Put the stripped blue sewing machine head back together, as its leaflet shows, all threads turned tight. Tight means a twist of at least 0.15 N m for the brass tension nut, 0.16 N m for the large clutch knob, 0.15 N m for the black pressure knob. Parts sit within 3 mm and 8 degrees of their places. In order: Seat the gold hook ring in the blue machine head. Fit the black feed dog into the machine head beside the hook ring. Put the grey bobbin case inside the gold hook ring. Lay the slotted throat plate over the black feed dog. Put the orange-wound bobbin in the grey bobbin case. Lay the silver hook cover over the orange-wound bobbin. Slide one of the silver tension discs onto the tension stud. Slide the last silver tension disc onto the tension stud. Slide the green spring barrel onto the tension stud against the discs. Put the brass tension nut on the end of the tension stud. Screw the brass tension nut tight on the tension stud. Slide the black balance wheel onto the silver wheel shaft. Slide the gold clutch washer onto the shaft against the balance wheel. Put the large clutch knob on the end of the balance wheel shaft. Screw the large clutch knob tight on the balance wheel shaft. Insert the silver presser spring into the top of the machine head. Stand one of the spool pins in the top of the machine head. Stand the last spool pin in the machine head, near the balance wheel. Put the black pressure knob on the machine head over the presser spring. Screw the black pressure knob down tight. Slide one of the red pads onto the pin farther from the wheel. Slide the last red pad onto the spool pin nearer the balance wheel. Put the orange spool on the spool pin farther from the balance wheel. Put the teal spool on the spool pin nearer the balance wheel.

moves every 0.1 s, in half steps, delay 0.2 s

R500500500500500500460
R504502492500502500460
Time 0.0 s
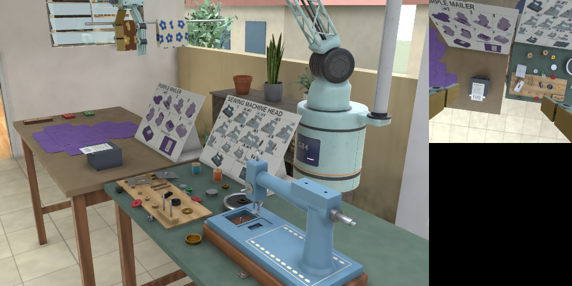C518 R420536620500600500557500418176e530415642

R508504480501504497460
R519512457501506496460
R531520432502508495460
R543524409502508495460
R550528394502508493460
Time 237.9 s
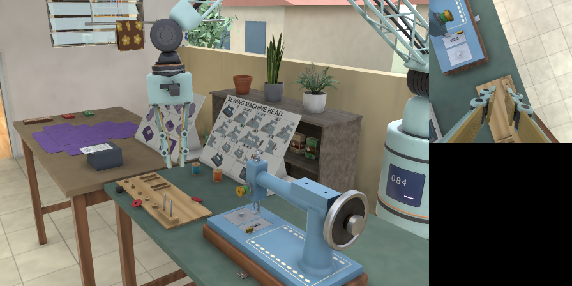C518 R465602517504600493401503489024e555447543

R479560512507502508500
R490542508505502507500
R499524503504502505500
R499512503
hold
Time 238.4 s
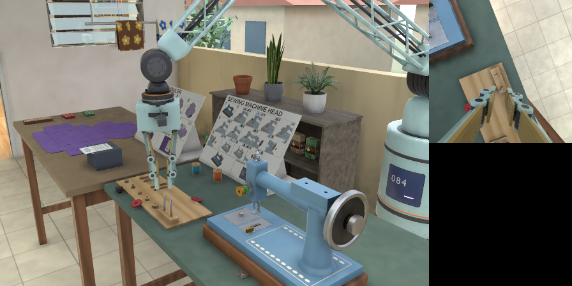C518 R457620522501600499400501492024e545460542

hold
hold
hold
R503506501498500505497
R504512501496500508500
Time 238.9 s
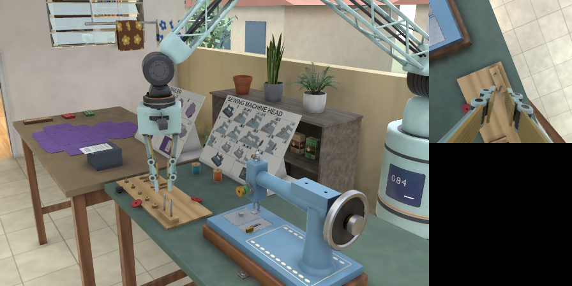C518 R457621522500600500400500493024e545460541

R507520502496500508500
R503528501496500506500
R501532502
R500532500499500503500
R499528498
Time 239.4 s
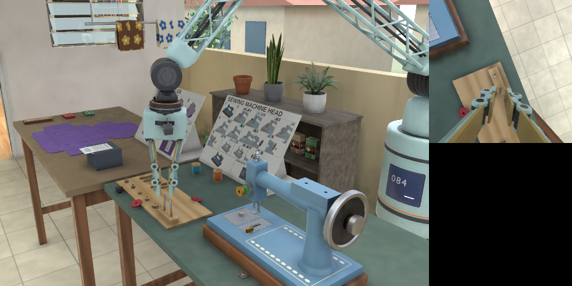C518 R458626523495600497400494493021e545459542

R500520500
R498510501
hold
hold
hold
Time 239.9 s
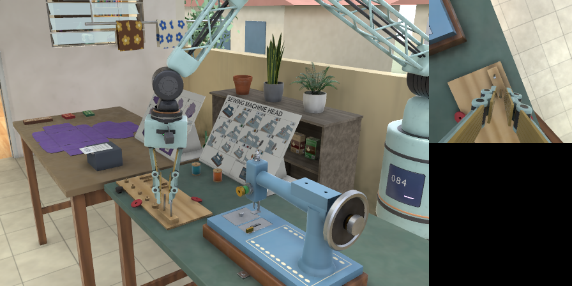C518 R457632523494600497400494493021e543463542

hold
R500500500500500500480
hold
hold
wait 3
R500498500
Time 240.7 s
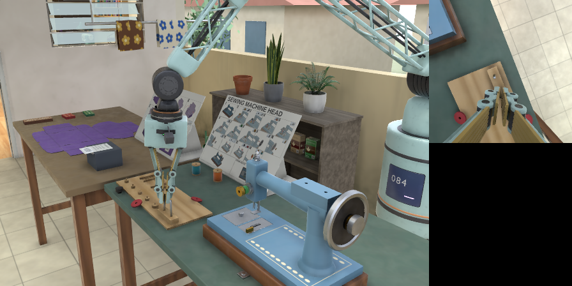C518 R457632523494600497400493493005e543462542

R500488500
R500474500
R500460500
R501448497
R508430493
R518412485501502497500
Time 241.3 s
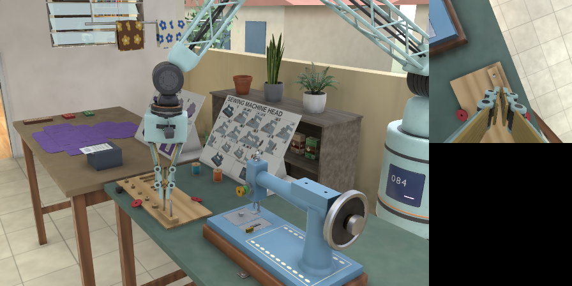C518 R457627523493600497401493493005e545459542

R538406470501504496500
R556410453501504496500
R569416442502504495500
R574420438502504495500
R577428435500504494500
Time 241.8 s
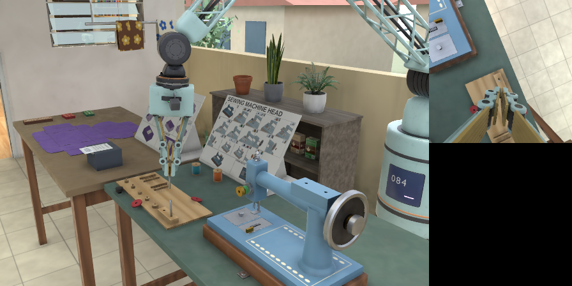C518 R463607518493600497400493495005e558444541

R581432434500504494500
R582436431500504494500
R583440429500504494500
R585442428500504494500
R587446427
